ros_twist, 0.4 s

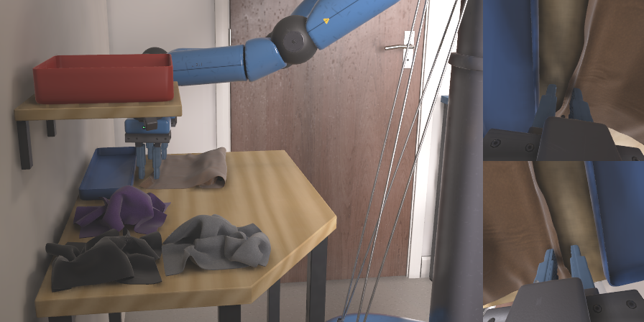R 652 -116 21, 2 0 -100, 99 -11 2, 22. L 670 49 21, 2 0 -100, -99 11 -2, 22. Base. Camera 638 1354 402, -13 -96 -27, -99 13 0

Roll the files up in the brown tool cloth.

right_twist: {linear: {x: 0.009, y: 0.000, z: 0.059}, angular: {x: -0.01, y: -0.09, z: 0.00}}
right_gripper: {position: 0.022}
left_twist: {linear: {x: 0.008, y: -0.001, z: 0.059}, angular: {x: -0.01, y: -0.09, z: 0.00}}
left_gripper: {position: 0.022}
cmd_vel: {linear: {x: 0.000, y: 0.000}, angular: {z: 0.000}}
